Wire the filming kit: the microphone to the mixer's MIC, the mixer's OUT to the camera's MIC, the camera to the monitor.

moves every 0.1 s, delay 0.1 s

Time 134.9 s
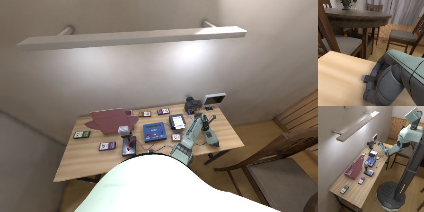C550 R612714336549587509518500402006t523537628i524572631m508552583r487549574e528650291

R500486500500499500500
R503471502500496499500t501506497i502492496m500500497r500501497
R507460503500493499500t500503499i501495498m500501497r500501497
R512450505500490500500t501504498i501494497r500501497
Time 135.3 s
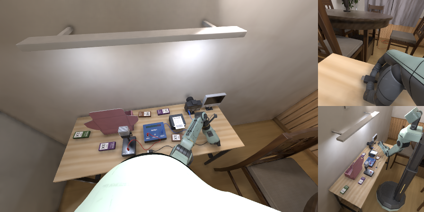C550 R612707337549587510521500402006t522537628i524572631m508552578r486550571e527651289

R517443507499488500500t501505498m500502498r500501498
R522441509499487499500t500506498i501492496r500501499
R526441509500487499500t500507497i501491495
R529442508500486499500t501508497i502490495
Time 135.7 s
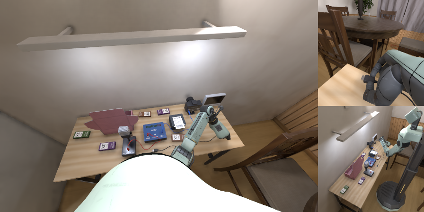C550 R619683340546587518537500407007t523537628i524572631m508554575r486551568e528651288

R533444507500486499500t501509496
R536447505500486499500
R540449504500485499500
R542452504500483499500
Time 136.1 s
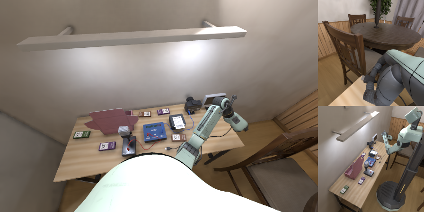C550 R633659344542587528556499417007t523537628i524572631m508555575r486551568e538646291

R543456507500481499500
R539470515500478499500
R530489524500476499500
R511517532501478500500
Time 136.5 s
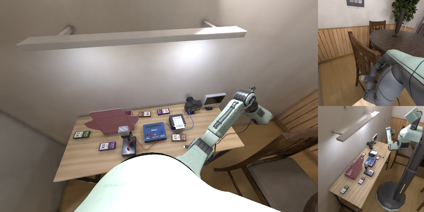C550 R651641349532587538577499437007t523537628i524572631m508555575r486551568e551636293

R494539538501480500500
R483551539501483500500
R478552537501485500500
R475552534501485500500
